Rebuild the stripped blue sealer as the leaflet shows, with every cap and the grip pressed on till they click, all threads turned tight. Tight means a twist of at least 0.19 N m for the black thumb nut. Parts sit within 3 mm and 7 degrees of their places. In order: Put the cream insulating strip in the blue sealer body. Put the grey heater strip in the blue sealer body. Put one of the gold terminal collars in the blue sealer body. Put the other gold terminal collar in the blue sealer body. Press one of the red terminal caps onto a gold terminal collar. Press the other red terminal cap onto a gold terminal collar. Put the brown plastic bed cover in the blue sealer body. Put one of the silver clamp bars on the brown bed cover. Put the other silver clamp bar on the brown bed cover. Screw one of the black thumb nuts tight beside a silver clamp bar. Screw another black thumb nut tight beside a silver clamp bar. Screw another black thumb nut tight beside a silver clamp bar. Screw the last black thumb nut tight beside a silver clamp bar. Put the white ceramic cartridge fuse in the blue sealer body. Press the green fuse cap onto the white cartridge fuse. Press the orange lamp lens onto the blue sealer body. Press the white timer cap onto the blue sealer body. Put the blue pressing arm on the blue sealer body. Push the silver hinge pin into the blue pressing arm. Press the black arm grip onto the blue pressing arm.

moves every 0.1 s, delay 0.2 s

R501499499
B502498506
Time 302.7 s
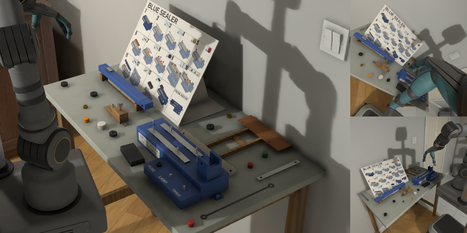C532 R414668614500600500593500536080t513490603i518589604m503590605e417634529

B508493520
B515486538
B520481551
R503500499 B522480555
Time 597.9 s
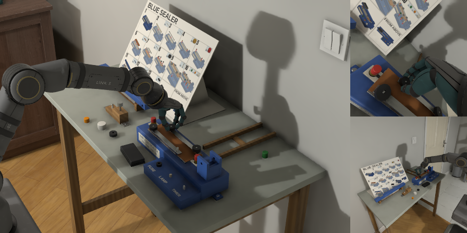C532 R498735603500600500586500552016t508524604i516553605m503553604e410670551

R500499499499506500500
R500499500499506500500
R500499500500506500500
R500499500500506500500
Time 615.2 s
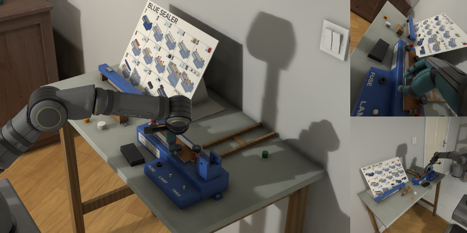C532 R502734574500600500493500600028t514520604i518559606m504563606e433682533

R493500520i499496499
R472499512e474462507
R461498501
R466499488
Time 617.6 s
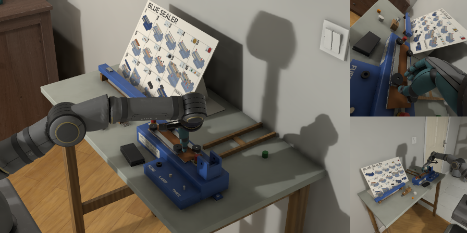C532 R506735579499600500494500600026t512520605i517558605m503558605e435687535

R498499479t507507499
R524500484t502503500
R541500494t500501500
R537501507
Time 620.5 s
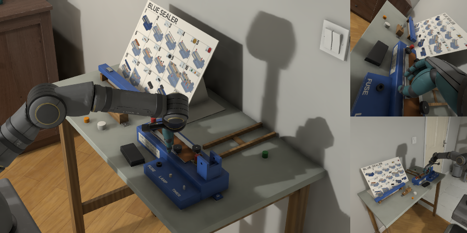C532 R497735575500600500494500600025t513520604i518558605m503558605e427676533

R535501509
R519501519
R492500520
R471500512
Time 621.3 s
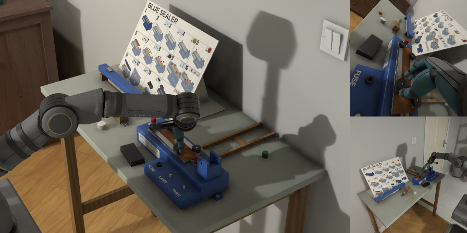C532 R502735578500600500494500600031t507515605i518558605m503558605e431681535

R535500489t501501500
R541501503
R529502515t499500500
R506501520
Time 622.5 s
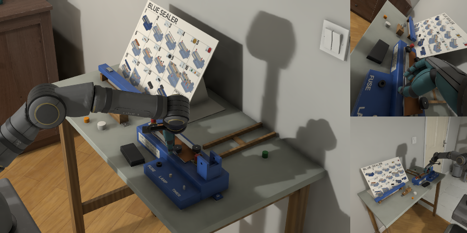C532 R498734574500600500494500600026t513520604i518558605m503558605e427676534

R519502519
R492500520
R471499513
R461499501
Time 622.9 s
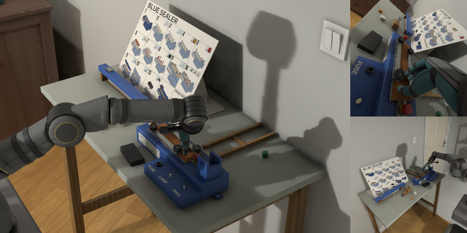C532 R508735576499600500493500600026t513520604i518559605m503559605e437690535

R467500487t503502500
R483500479t507507500
R512499479
R536500489t501502500
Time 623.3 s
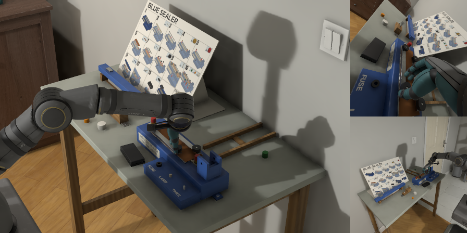C532 R499735578500600500494500600030t510516605i518558605m503558605e428677535

R541501502
R529502515
R506501520
R481499517e482477510
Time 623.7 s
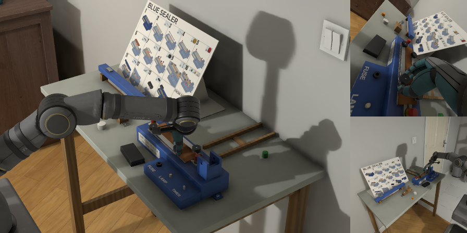C532 R505734574499600500493500600029t513520604i518563606m504560606e434685534

R464499507
R463499493
R473499481
R497499479t507507500
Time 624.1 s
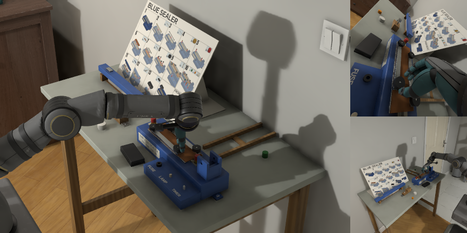C532 R502735578500600500494500600031t506514605i518558605m503558605e429679536

R525500484t502502500
R542500495
R537501509t499500500
R520502519
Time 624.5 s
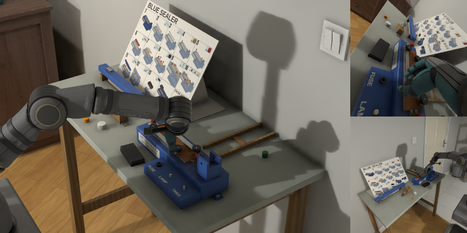C532 R500734574500600500493500600027t514520605i518558605m504562606e429678534

R492501520
R471499512
R461498501
R471499494
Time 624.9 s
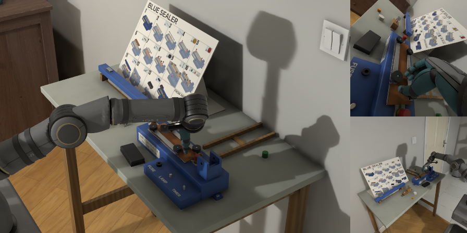C532 R507735579499600500494500600025t513520605i518559605m503558605e434685536

R488499490t512503501
R506499492t511507500
R516501494t503502500
R513501497t500501500
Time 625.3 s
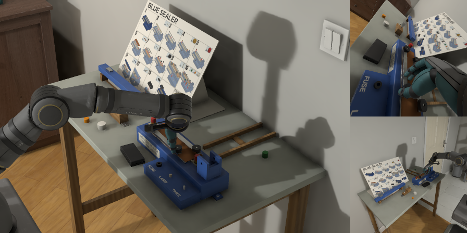C532 R498735577500600500493500600028t511518605i518558605m503558605e428677535

Rt498500500
hold
hold
hold
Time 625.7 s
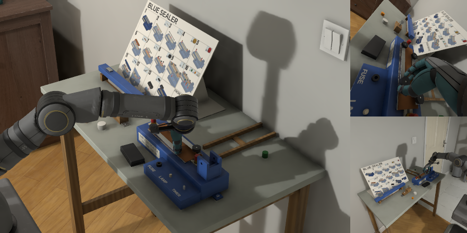C532 R503735576499600500494500600025t513520605i518558605m503558605e431681535

Rt500506500i500496500m500495500
hold
Rt500506500i500496500m500495500
Rt500506498m500498499
Rt501517494i500490497m500495497
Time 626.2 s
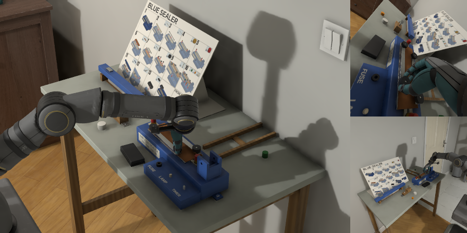C532 R503735576500600500494500600020t513523605i518556606m503555606e431681535

Rt502527489i499484494m500492496
Rt503529487i499481493m501490496
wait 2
R501499501500505500500
R501499501500510500500
R500499501500516500500
R500499500500520500500
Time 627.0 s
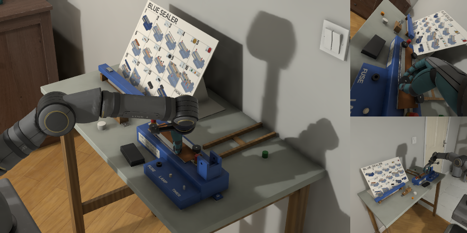C532 R503735576500600500496500600017t513525604i518555605m504554605e430680535

R500499500500523500500
R501499500500524500500
R501499500500524500500
R501499500500524500500t508529487
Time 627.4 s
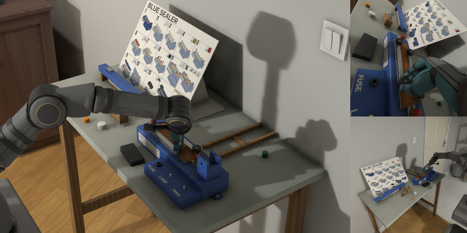C532 R503735576499600500516500599016t510525604i518554605m504554605e426675535

R501499500500524499500
R501499500500524499500t511529487e481488508
R502499500500523500500
R502499500500520500500t513529487m499490496
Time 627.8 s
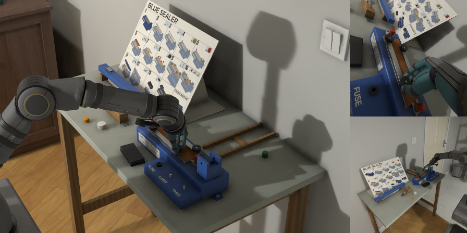C532 R503735576499600500542500591016t507525604i518553605m504554605e420670536

R501499500500515500500
R501499500500511500500
R501499499500508500500
R501499500500506500500t514530486m501491496
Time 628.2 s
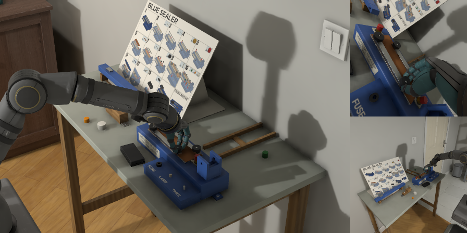C532 R503735576500600501561500579015t508525604i518553605m503554605e415667538

R501499500500506500500
R501499500500506500500
R501499500500506500500t515530486
R501499500500505500500
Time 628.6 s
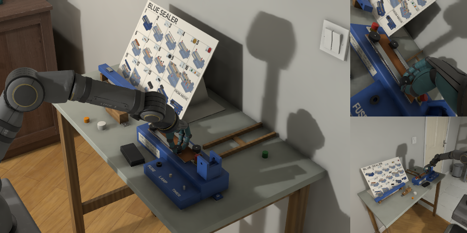C532 R503735576500600501568500573015t508525604i518553605m503553605e414667539

R501499500500505500500
R501499500500506500500
R501499500500506500500
R500499500500506500500
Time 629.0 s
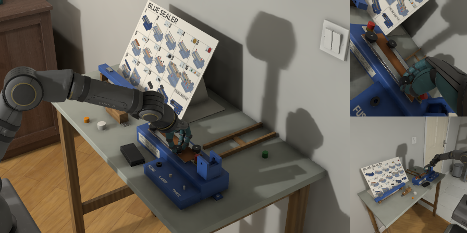C532 R503735576500600501571500570016t509525604i518553605m504553605e413666539

R500499500499506500500t515530486i498483493m500492497
R500499500499506500500
R501499500500506500500
R500500500500500500500
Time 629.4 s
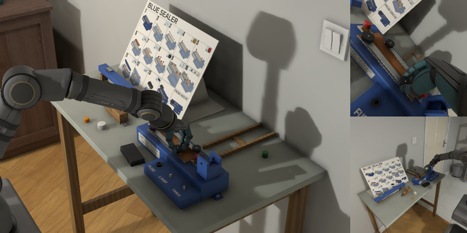C532 R503735576500600500576500565016t510525604i518554605m503553605e412666540

hold
Rt515531486
hold
hold
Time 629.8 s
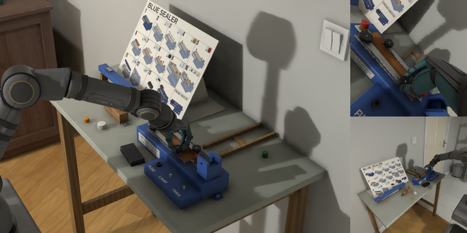C532 R503735576500600500576500564016t511525604i517554605m503553605e412666540

Rt514528488i500484494m500493498
Rt507513496i500492498m500497499
Rt500499500i499500500m500500499
Rt500499500i499501500m500501500
Rt501499500i499502500m500502500
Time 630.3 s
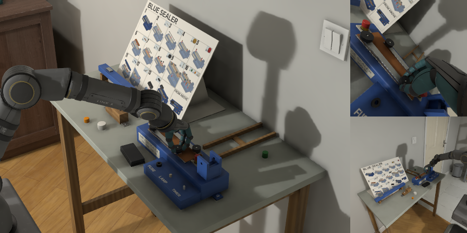C532 R503735576500600500576500565017t511524604i518555605m503553605e412666540

Rt501499500i500502500m500502500
Rt501497500i500504500m500504500
Rt502491500i500508500m500508500
Rt502492500i501506500m501506500
Rt502496500i501502500
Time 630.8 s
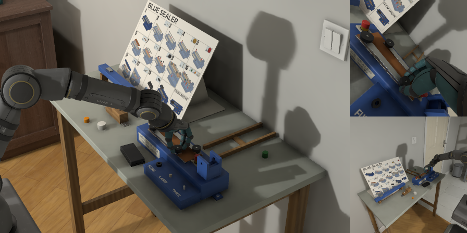C532 R503735576500600500576500564023t510521605i517558605m503556605e412666540

Rt501500500
hold
hold
R500494499
R500489499
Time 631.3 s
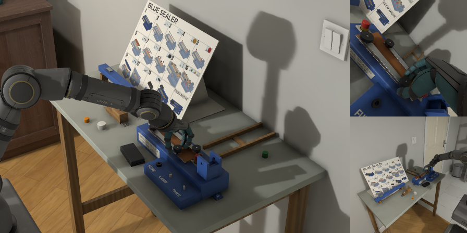C532 R503735576500600500577500564034t513516605i518563605m504562605e412666540

R500486499
R501488500
R501492500
hold
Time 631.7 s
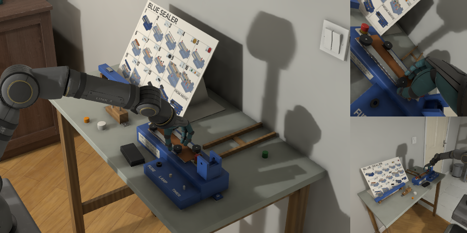C532 R503732576500600500576500564034t513516605i518563605m504562605e411665540

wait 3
Ri500501500
Rt500494501i499508501m500493497
Rt500485501i497517501m500482483
Rt500478499i496522499m501476467
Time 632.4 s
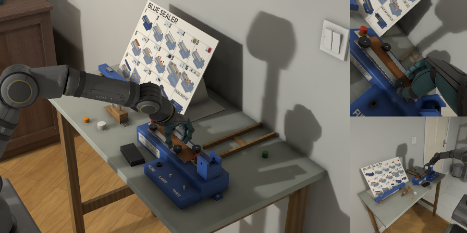C532 R503730576500600500577500564034t513516605i518563605m504562605e411665539

Rt500480498i496518497m502483463
Rm501492478
hold
Rt500498499m500500496
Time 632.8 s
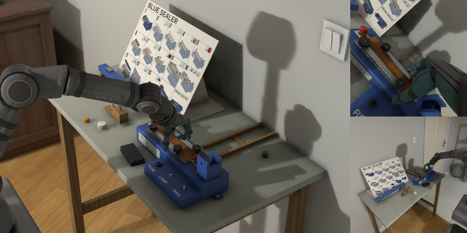C532 R503730576500600500577500564053t513496605i514585605m505538574e411665539

hold
hold
hold
hold
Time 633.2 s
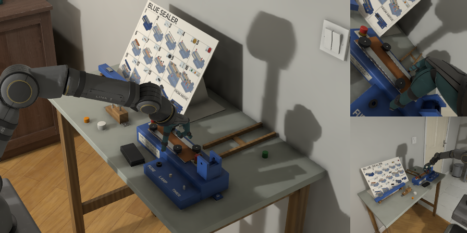C532 R503730576500600500577500564059t513490603i513587605m505537563e411665539

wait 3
R493497505t500503501i500499500
R484494511500499500500t500509500i500493500
R472493520t500514495i500488493
R462495527500498500500t500515488i500489490
R454497533500497500500t500512488i500490487
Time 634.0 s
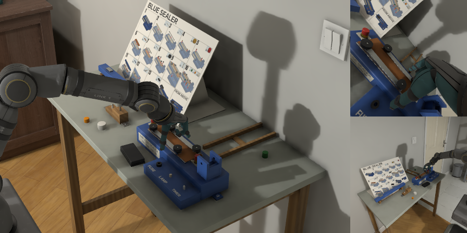C532 R500729578500600500576500565051t513495604i513581606m505537562e407663539

R450499536t501510492i501491492
R449499539500497501500t502511497i501490496
R450500541i501491499
R453500544500497500500t501506499i501489500
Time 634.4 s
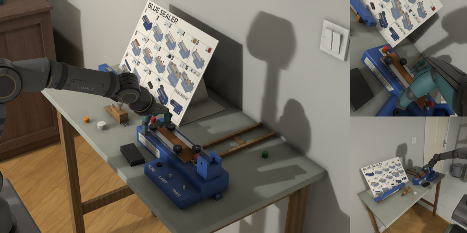C532 R486728587500600500575500567029t513510592i513568593m505537562e400660538

R456500547t500504499i500495500
R461500551500497500500t500505499i500495499
R466500554t499501500i500498499
R471500558500498501500t500503498i502492497m500500498
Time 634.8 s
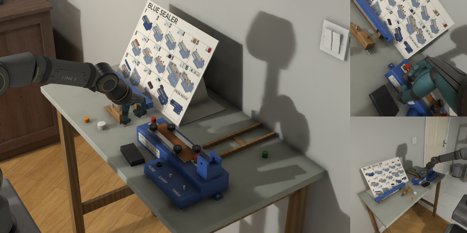C532 R468728604500600500572500569014t514520591i514557592m505537562e392658538

R476500560500497500500t500501500i500499500m500500501
R480501561t501503500m500500501e498517538
R483503562501497500500t501506499i500496499m500500499e499522541
R485508562501497500500t501501500i500501500m500501500
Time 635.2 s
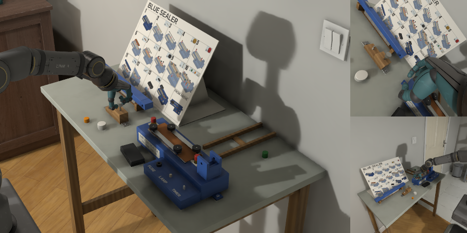C532 R459728621500600499571501571009t514523590i515552590m505537561e391660546

R486514559501497500500t500503499i500497499m500500499
R489522549501497500500t500499501i500503501m500500501
R492528536i500502501
R496527521501498500500
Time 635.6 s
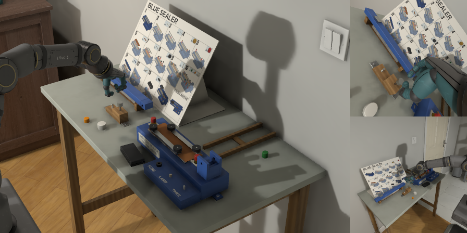C532 R452732645500600499568500573005t515526590i515552590m505537562e392672563

R498522510
R500513503
hold
hold
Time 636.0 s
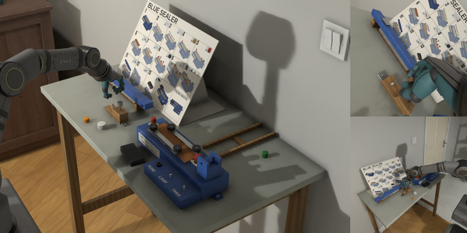C532 R451740653500600500567500575007t515526590i515554591m505537562e393676567

hold
hold
R498508501
R496517502
R496522502
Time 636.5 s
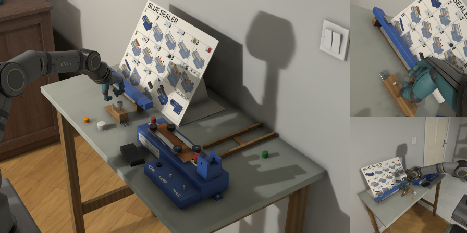C532 R451741653500600500566500575007t515526591i515554591m505537562e393676567

R498521501
R500514500
hold
hold
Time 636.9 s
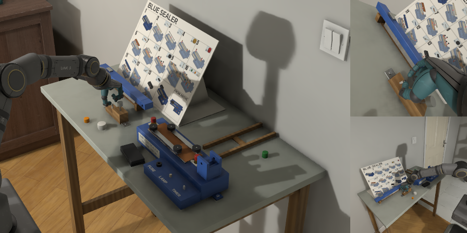C532 R449748654500600500566500575007t515526591i515554591m505537562e393679569

hold
hold
Rt500505500i500495500
hold
Ri500495500
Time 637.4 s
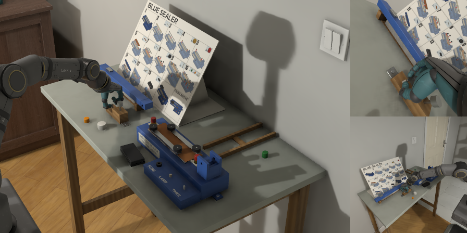C532 R449750654500600500566500575007t515526591i515554592m505537562e393679569

Ri501495500
Rt500502500i501495500
Rt500502500i501495500
Rt500500499i500499499
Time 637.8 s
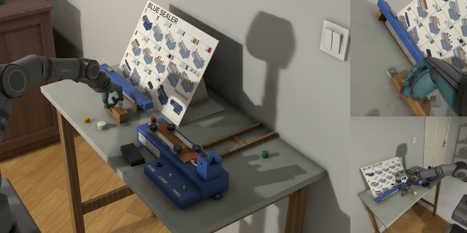C532 R449749654500600500566500575000t515530591i516548592m505537562e393679569

Rt500502498i500498498m500500498
Rt500503497i500497497m500500497
Rt501505498i501495498
Ri501496498m500500497
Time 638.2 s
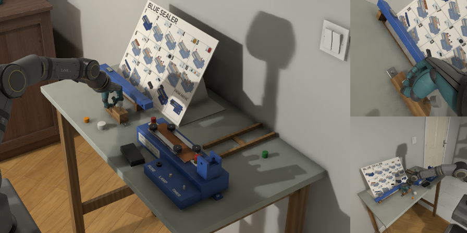C532 R449749654500600500566500575000t515530590i516546591m505537561e393679569

hold
Rm500500497
hold
hold
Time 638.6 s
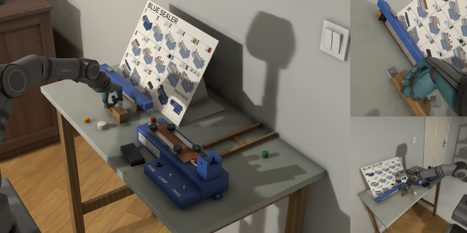C532 R449749654500600500566500575000t515531590i516545591m505537558e393679569

R500489499m500500498
R500478499
R501467498500498500500
R503462495500496500500m500500498
R508457485500493500500
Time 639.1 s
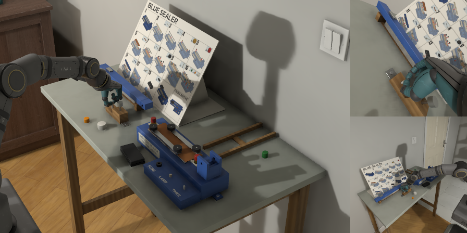C532 R449747654500600500566500575000t515531590i516545591m505537555e393678569

R513454473500490500500
R520459459500487500500
R524468450500484500500
R527478444500483500500
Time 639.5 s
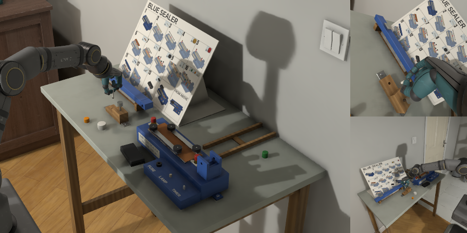C532 R451733650500600500561500579000t515531590i516545591m505537553e394672563

R528485441500484500500
R529491440500485500500
R530495439499486501500
R530497439499487501500
